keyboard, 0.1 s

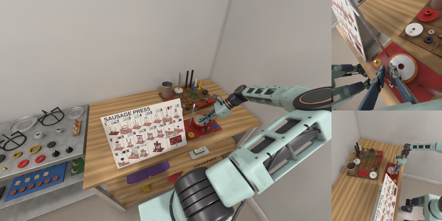R 235 614 518, -58 81 0, 16 12 98, 15. Base. Camera 709, 0 70 71, 100 0 0

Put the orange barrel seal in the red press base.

> r3 w1
